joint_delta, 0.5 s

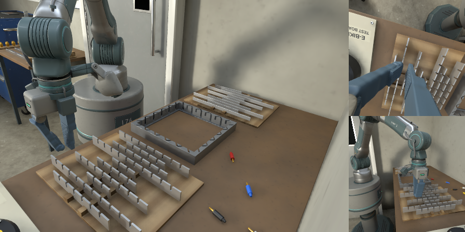R joints 43 32 91 0 58 -46, 455 -400 929, -1 0 -100, -5 100 0, 11. Torso joints 96. Base. Camera 954 -575 1273, -59 66 -47, 72 69 6

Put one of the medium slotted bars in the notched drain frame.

R459631313502552526500 B500500500
